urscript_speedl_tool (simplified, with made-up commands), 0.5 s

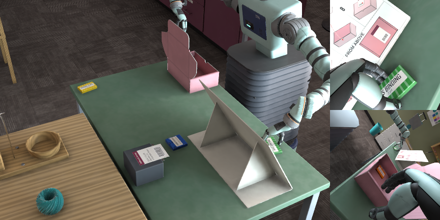R 74 947 1969, -15 98 -15, 46 -7 -89, 45, tips 13 11 104, 18 68 105, 4 68 106. L 421 1088 1251, 0 100 0, 98 0 18, 45, tips 13 -9 105, 18 -67 105, 3 -67 105. Base. Camera 1901, 0 59 81, 100 0 0

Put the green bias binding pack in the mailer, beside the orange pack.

right: speedl(in_tool([0.000, 0.000, 0.000, 0.00, 0.00, 0.00]), a=5)
right: rq_move(112)
right: set_thumb([0.000, 0.000, 0.000])
right: set_index([0.000, 0.000, 0.000])
right: set_middle([0.000, 0.000, 0.000])
left: speedl(in_tool([0.000, 0.000, 0.000, 0.00, 0.00, 0.00]), a=5)
left: rq_move(167)
left: set_thumb([0.002, -0.029, -0.006])
left: set_index([0.000, 0.023, -0.005])
left: set_middle([0.000, 0.015, -0.003])
set_base([0.000, 0.000, 0.000])
